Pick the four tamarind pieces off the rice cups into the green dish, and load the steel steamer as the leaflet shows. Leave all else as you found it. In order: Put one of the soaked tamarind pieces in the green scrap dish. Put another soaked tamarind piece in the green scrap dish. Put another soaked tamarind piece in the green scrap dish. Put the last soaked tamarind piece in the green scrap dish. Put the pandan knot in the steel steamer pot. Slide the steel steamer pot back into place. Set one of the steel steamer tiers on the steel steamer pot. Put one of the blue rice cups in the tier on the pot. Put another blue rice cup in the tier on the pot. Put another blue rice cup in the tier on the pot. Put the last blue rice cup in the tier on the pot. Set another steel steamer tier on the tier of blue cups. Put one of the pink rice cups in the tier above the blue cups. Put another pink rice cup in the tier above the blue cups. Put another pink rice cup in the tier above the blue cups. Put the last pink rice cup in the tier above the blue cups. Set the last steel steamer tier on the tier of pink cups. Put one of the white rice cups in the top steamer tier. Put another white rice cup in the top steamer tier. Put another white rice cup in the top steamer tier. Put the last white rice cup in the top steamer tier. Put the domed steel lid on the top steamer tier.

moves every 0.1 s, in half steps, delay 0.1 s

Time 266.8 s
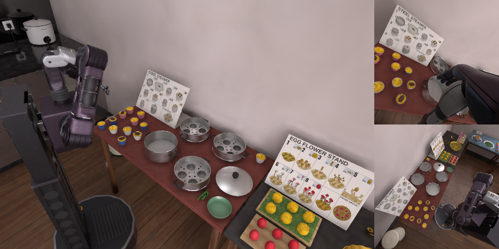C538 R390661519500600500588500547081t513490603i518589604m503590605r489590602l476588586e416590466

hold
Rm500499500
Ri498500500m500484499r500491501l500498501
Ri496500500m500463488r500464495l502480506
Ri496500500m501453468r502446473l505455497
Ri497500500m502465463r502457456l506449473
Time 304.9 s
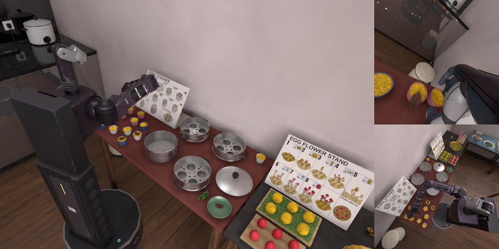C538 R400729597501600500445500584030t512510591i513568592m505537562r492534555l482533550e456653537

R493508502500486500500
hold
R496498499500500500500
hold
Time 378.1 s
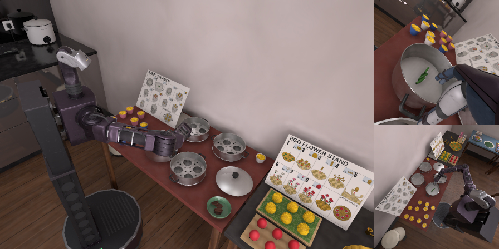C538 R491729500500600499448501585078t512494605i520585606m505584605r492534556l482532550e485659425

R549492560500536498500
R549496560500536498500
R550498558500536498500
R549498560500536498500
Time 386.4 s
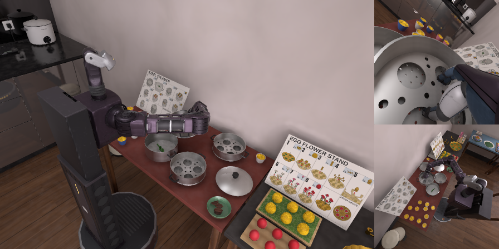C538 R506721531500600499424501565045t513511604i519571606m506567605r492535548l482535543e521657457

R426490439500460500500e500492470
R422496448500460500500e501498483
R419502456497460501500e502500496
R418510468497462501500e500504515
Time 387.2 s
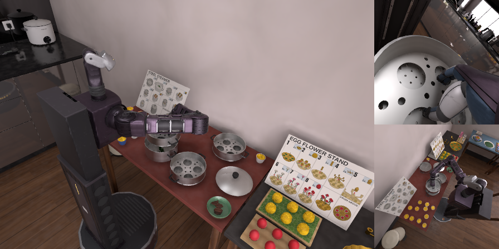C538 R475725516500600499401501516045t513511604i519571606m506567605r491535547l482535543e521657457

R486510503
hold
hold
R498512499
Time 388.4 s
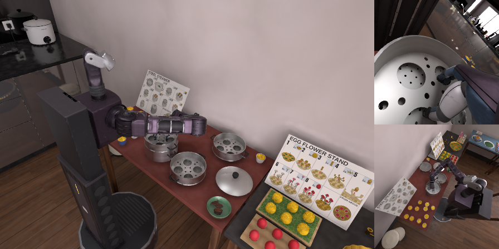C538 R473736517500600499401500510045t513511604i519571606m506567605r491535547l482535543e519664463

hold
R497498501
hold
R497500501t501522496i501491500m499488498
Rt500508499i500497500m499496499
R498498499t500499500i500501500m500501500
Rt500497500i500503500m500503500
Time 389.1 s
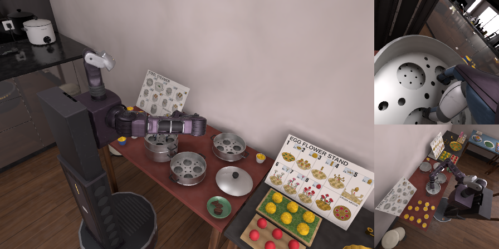C538 R473737517500600499401500510047t512510604i520571605m506568605r491536547l482535543e519665463

Rt500496500i500505500m500505500
Rt500483499i500516499m500517500r500500503l501498502
Ri500515499m499519500r500499503l500499502
Rt500489500i500507500m499513500r500498506l500499505
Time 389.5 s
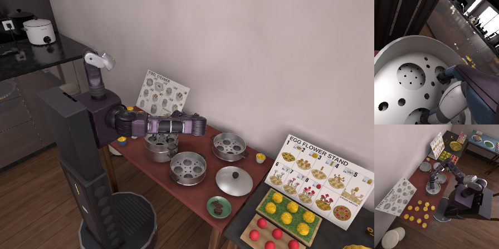C538 R473737516500600499401500510061t512503604i520579606m506575605r491536547l482535543e519665463

Rt500498501i500498501m500503500r500500504l500499504
Rm500498500r500500503l500500503
R497496501m500497500r500500502
R497478501l500500501
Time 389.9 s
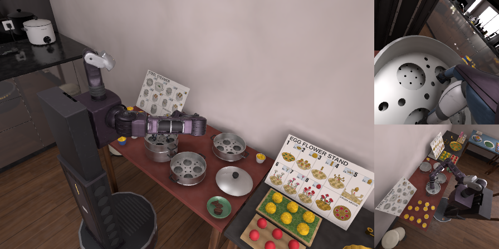C538 R473737516500600499401500510080t512493604i520585606m505586605r492535553l482533548e519665463

R497454501r500500502e504472491
R497430501r500500501e505456489
R498416504500502500500l501500501e505452489
R500424515500514500500
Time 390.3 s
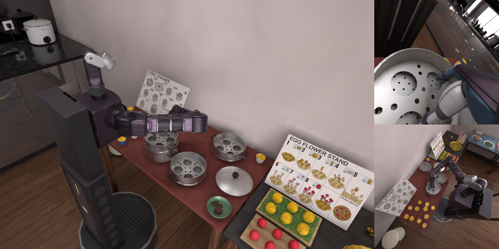C538 R473726517500600499401500510079t512494604i520585606m505585605r492534555l482533549e520659461

R501442529500526500500
R500462544500534500500
R503476554500536500500
R503486558500536500500
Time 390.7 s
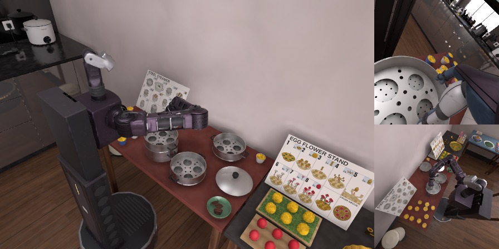C538 R474715524500600499404500529079t512494604i520585606m505585605r492534555l482533550e520653461

R504492561500536500500
R502496560501536498500e493480532
R502498560501538498500
R502500560501538498500
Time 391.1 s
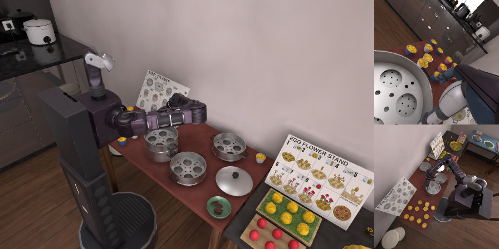C538 R475713536500600499416501554079t512494604i520585606m505585605r492534555l482533550e519650467

R502504560502536501500
R504508561503536499500
R504510561501536498500
R503514558501536498500
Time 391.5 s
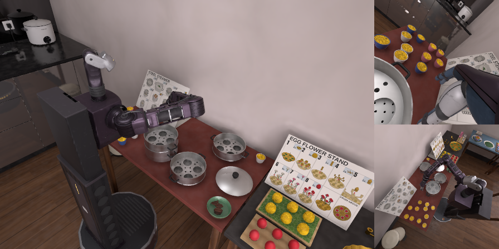C538 R476714549500600499433501574079t512494604i520585606m505585605r492534555l482533550e516647475

R503518558501538498500e475476552
R502520555503538499500e472478553
R503524554503536499500e474496550
R502532551501536498500e479518543
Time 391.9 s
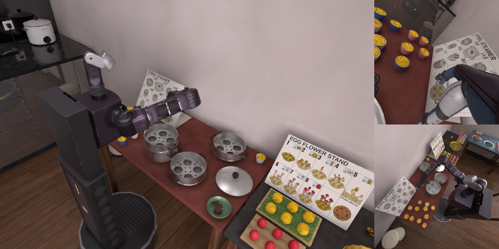C538 R476718560500600499452501588079t512494604i520585606m505585605r492534555l482533550e511643486

R503536547501536498500e485536535
R504540541501536498500e487544529
R501544533501534498500e486544527
R499540522501530498500
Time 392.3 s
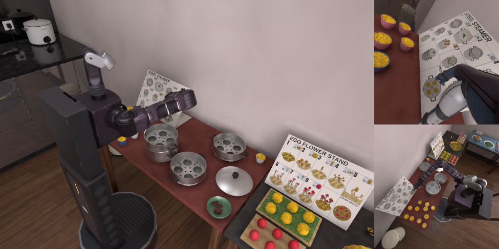C538 R477726570500600499479501598079t512494604i520585606m505585605r492534555l482533550e507649494

R500532511501522498500
R498518504503512499500
hold
R498500499
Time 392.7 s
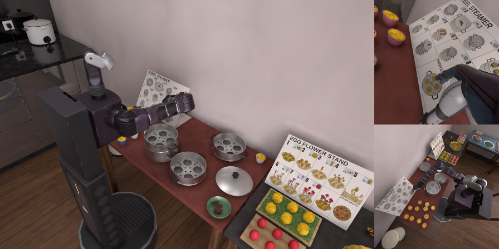C538 R477732573500600500493500600079t512494604i520585606m505585605r492534555l482533550e506656497

hold
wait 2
B498503498
B494510494
B488520487
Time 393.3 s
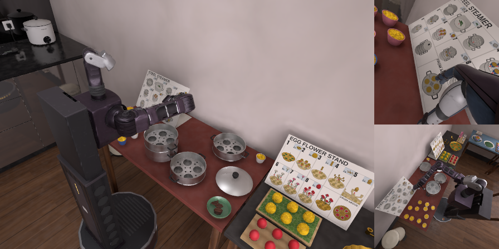C538 R478732573500600500493500600079t512494604i520585606m505585605r492534555l482533550e505656496

B482531480
B476541474
B472548470
B470552467
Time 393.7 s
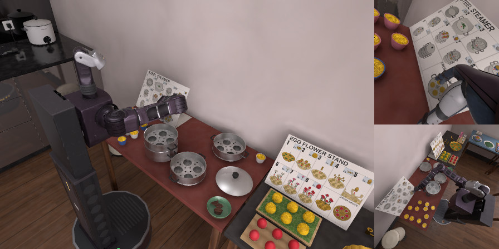C538 R469732571500600500498500600079t512494604i520585606m505585605r492534555l482533550e493656494

B468556464
B467557464
B468555465
B472550468
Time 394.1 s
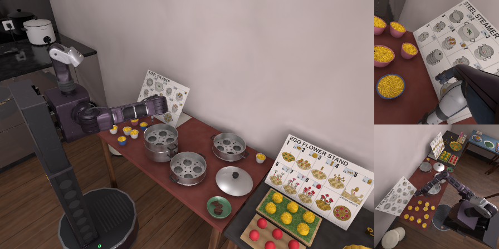C538 R454732569500600500508500600079t512494604i520585606m505585605r492534555l482533550e469656489

B475544472
B479536477
B484526483
B491515490
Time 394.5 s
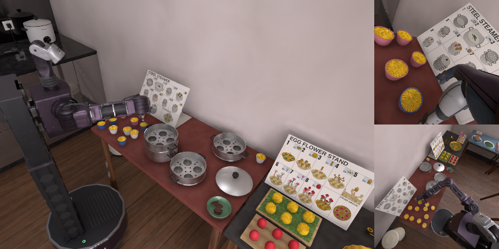C538 R440732569500600500517500599079t512494604i520585606m505585605r492534555l482533550e450656488

hold
hold
hold
hold
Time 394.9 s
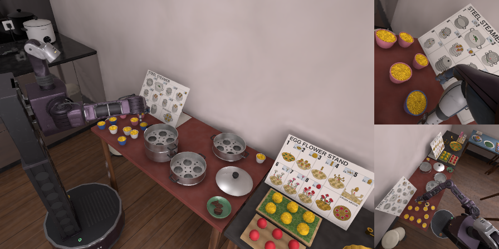C538 R438732569500600500519500598079t512494604i520585606m505585605r492534555l482533550e446656488

hold
hold
hold
R495520503t500504500i500499500m500496500
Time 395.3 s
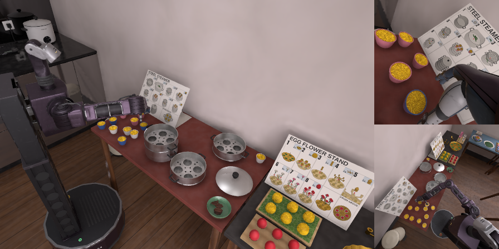C538 R438732569500600500519500598079t512494604i520585606m505585605r492534555l482533550e446656488

R493540505t500505500i500493500m500495500
R493554505t500505500i500498499m500495500
R495556503t500504500i500498499m500496500
R496554501t500501500i500502500m500499500
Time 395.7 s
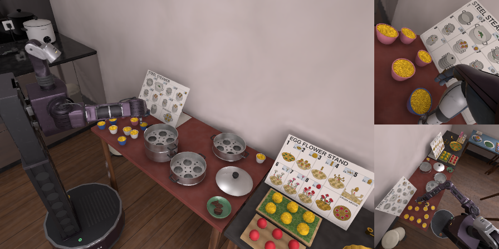C538 R438739570500600500519500598069t512499605i520580606m505580605r492534555l482533550e445662489

R498546500500502500500t500508501i500496501m500495500l500500499
R498532500t500501500i500497500m500499500l500499500
R498520500t501508500i500495500m500496500
R498510502t501517499i500492500m500492499r500500498l500500498
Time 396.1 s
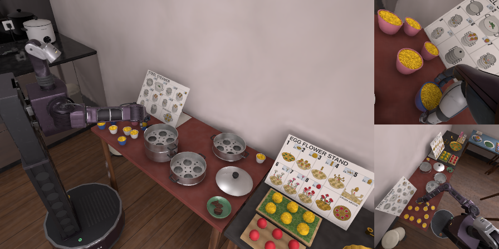C538 R438748570500600499519501598062t512503605i520579606m505577605r492534555l482533550e443670490

Rt500497499i500500499m500502500r500500501l500501500
Rl500500501
R498498500t499488499i500504499
Rt500495500i500502500
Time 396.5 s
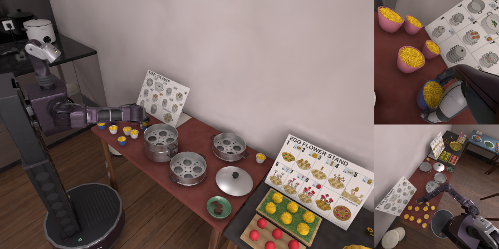C538 R438750570500600500519500598058t513505605i520576605m505576605r492534555l482533550e443671491

hold
R498498500
Rt500501500
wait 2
Rt500505500i500494500m500495500
Rt500505500
Rt500505500i500494500m500495500
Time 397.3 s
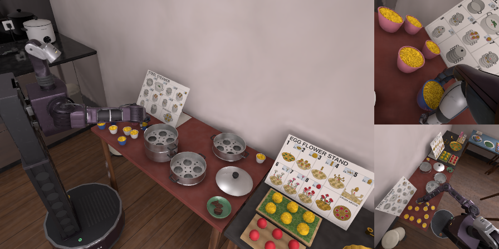C538 R438750570500600500519500598064t512501604i520578605m505578605r492534556l482532550e443671491

Rt500505500i500494500m500495500
Rt500505500i500494500m500495500
Rt500505500i500500501m500495500
Rt500501500i500499500m501500500
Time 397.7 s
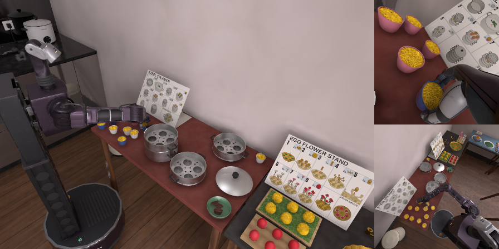C538 R438750570500600500519500598051t513507604i520570605m505570605r492534556l482532550e443671491

Rt500506500i500496500m500498500r500500499l500500499
Rt501512499i500492499m500495499r500500497l501500498
Rt501517498i499491499m500492498
R498486500l501501498e502486500
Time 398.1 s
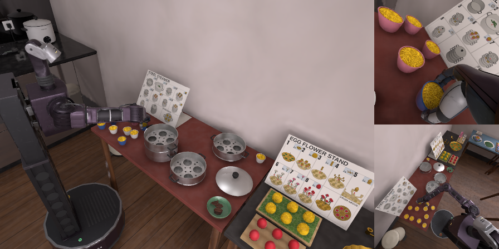C538 R438750570500600500519500598050t512508604i520570605m505570605r492534555l482533549e443671491

R498464500500502498500i499491500m500492499r500500498l501500498e507470497
R500440498500510498500t501516498i499491499r500500498e512460488
R501418492500524500500r500500498l500500498e515454480
R507406481500532500500e517448470
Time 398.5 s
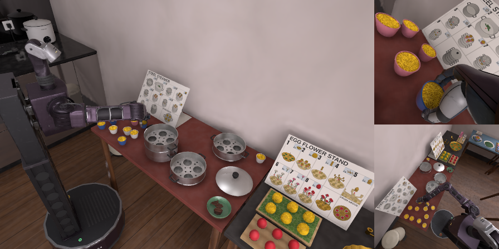C538 R438744570501600500522500597048t513509604i520569605m505569605r492534552l483533547e444666490

R513400468500536500500r500500498l500500498e518440460
R521406453500538500500
R527418439500538500500
R533430428500538500500r500501498l500501499
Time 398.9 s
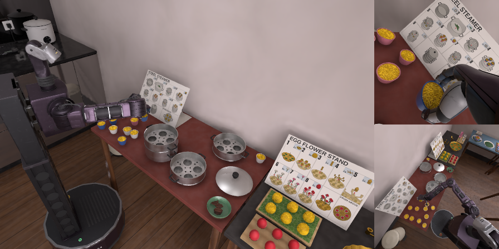C538 R441724563501600500546500589048t513508604i520569605m505569605r492534550l482533545e448655481

R537442419498538500500
R540452413498538500500e505464428
R542462409498540502500
R543470405498540502500r499501499l500501499
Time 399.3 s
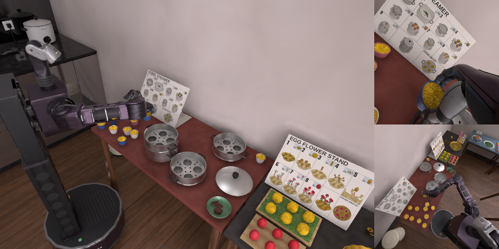C538 R449712547501600500568499573048t513508604i520569605m505569605r492535548l482534544e450647466

R543480403498538500500
R545486402500538500500e490492418
R545494404500538500500
R545500406498538500500
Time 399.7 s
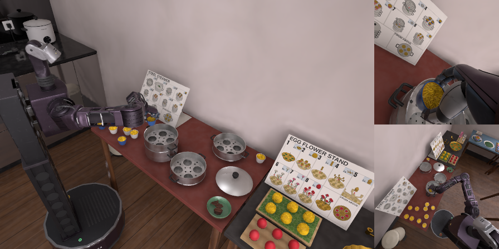C538 R459707526500600500586500551048t513508604i520569605m505569605r491536547l482535543e450645449

R543508407498538500500
R536514423498532500500
R527522439498526500500
R516520462498518500500
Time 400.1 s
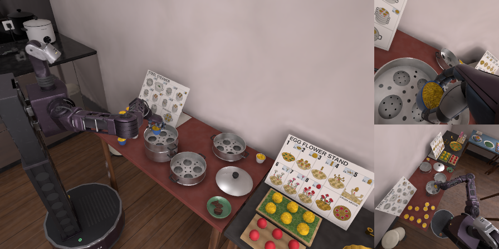C538 R467708509500600500596500529048t513508604i520569605m505569605r491536547l482535543e447648435

R507510483e497500491
hold
hold
hold
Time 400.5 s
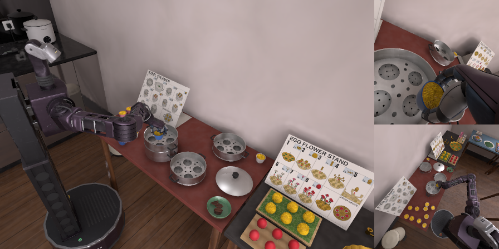C538 R471711502500600499598500519048t513508604i520569605m505569605r491536547l482535543e446648432

hold
hold
R497498504
hold
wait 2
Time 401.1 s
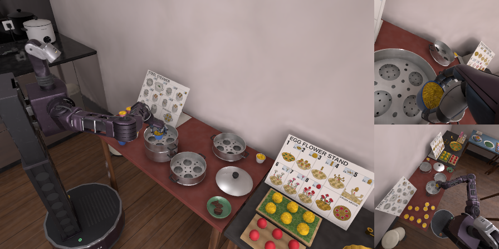C538 R471711503500600499598500519048t513508604i520569605m505569605r491536547l482535543e446648433

R500524500
R502552500
R502566498
R500562500
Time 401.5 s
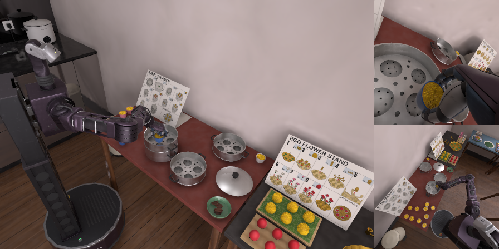C538 R471718503500600499598500519048t513508604i520569605m505569605r491536547l482535543e446651434

R498554500
R498540500e503518509
R498526500e501510504
R498514502e501504504
